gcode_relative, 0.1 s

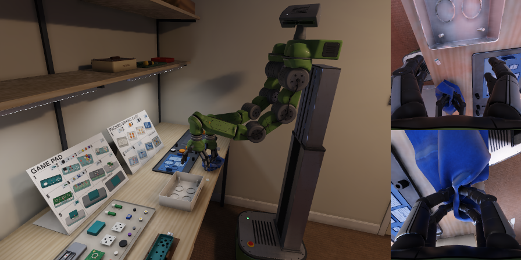R 468 101 48, -1 0 -100, -92 38 0, 1, tips 18 -7 145, 18 10 145, -18 8 145, -18 -8 145. L 530 257 104, 0 -1 -100, 96 -29 0, 125, tips 18 71 147, 18 -70 147, -18 -71 147, -18 71 147. Base. Camera 399 1378 730, 11 -93 -35, -99 -13 3

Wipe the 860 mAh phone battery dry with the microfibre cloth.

T1 G91 G1 X1.3 Y2.7 Z-0.5 A0.0 B0.0 C0.0 S0.0
T2 G91 G1 X0.0 Y0.0 Z0.0 A0.0 B0.0 C0.0 S125.4
